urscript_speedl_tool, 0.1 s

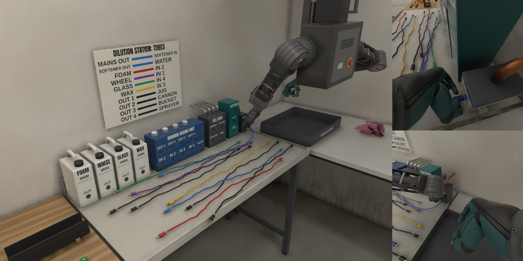R 590 547 1780, -14 89 -43, -74 19 64, 10, tips 18 29 106, 17 65 108, 6 43 74, -10 40 66. L 311 736 1794, -11 85 52, 64 -34 69, 2, tips 15 -35 106, 18 -59 109, 7 -45 62, -10 -43 55. Base. Camera 789, -1 39 92, 100 3 0

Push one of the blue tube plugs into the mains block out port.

speedl(in_tool([0.000, 0.000, 0.000, 0.00, 0.00, 0.00]), a=5) # right
rq_move(228) # right
set_thumb([0.000, 0.000, 0.000]) # right
set_index([0.000, 0.000, 0.000]) # right
set_middle([0.000, 0.000, 0.000]) # right
set_ring([0.000, 0.000, 0.000]) # right
speedl(in_tool([-0.010, -0.089, -0.185, -0.20, -0.13, 0.43]), a=5) # left
rq_move(229) # left
set_thumb([0.005, 0.013, 0.003]) # left
set_index([0.000, -0.017, -0.001]) # left
set_middle([0.000, 0.005, 0.035]) # left
set_ring([0.000, 0.010, 0.030]) # left
set_base([0.000, 0.000, 0.00])
